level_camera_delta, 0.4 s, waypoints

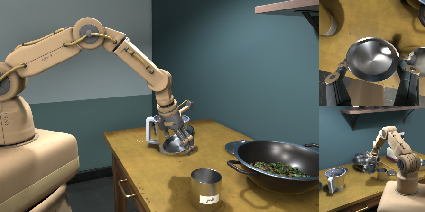R 60 311 756, 26 93 27, 61 6 -79, 88, tips 0 -53 122, 10 50 123, -10 49 123. Camera 1220, 0 24 97, 100 0 0

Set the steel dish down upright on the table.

R473537531477501529485t500511501i500493501m500492501
